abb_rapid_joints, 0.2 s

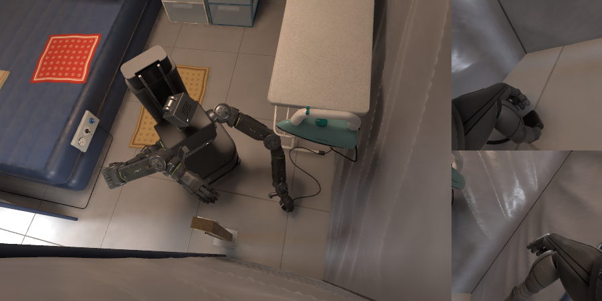R joints 154 31 -100 86 100 -61 51, 486 -47 858, 47 29 -83, 82 20 53, 81, tips 13 -10 103, 18 89 104, 3 90 105, -11 90 102, -24 88 86. L joints 67 36 -119 61 30 -17 99, 604 264 61, 3 -19 -98, -99 -16 0, 43, tips 13 -14 104, 18 -69 106, 4 -69 105, -10 -71 102, -22 -71 93. Torso joints 97. Camera 772 -13 1788, -38 9 -92, 53 84 -13
T_ROB_R: MoveAbsJ [154.1,31.4,-100.2,85.8,100.4,-60.8,50.9], vmax, fine, tool0;
T_ROB_R: g_MoveTo 80.6;
T_ROB_R: Set_thumb [12.5,-10.4,103.3];
T_ROB_R: Set_index [17.7,89.0,104.3];
T_ROB_R: Set_middle [3.3,89.6,105.3];
T_ROB_R: Set_ring [-10.5,89.9,102.2];
T_ROB_R: Set_little [-23.7,87.9,85.8];
T_ROB_L: MoveAbsJ [67.1,35.6,-119.1,61.0,30.3,-16.6,99.1], vmax, fine, tool0;
T_ROB_L: g_MoveTo 42.7;
T_ROB_L: Set_thumb [13.2,-13.7,104.4];
T_ROB_L: Set_index [17.7,-68.6,105.5];
T_ROB_L: Set_middle [3.6,-69.3,104.9];
T_ROB_L: Set_ring [-10.4,-71.2,101.9];
T_ROB_L: Set_little [-22.5,-71.5,92.7];
Set_torso [97.3];

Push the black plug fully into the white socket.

T_ROB_L: MoveAbsJ [63.6,33.2,-117.4,55.5,28.9,-14.5,99.5], vmax, fine, tool0;
T_ROB_L: g_MoveTo 50.2;
T_ROB_L: Set_thumb [12.2,-7.6,104.5];
T_ROB_L: Set_index [17.7,-71.1,104.7];
T_ROB_L: Set_middle [3.6,-70.7,105.0];
T_ROB_L: Set_ring [-10.5,-71.0,101.9];
T_ROB_L: Set_little [-23.5,-74.5,91.7];
